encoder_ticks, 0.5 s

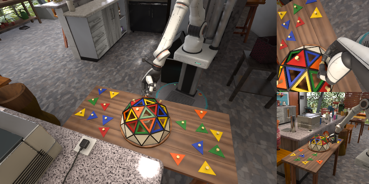R joints 6 28 115 -16 14 133, 704 -53 118, 71 39 -59, -23 -66 -71, 2, tips 25 48 154, 26 80 157, 9 63 91, -14 60 81, -31 58 74. Torso joints 541. Base. Camera 1237 294 789, -56 -44 -70, -58 81 -4
2117,2368,3353,1870,2202,3565,2,25,48,154,26,80,157,9,63,91,-14,60,81,-31,58,74,541,0,0,2048

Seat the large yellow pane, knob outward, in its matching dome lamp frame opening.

2117,2368,3353,1870,2202,3565,10,24,44,154,25,89,157,9,63,99,-14,56,86,-31,56,79,541,0,0,2048
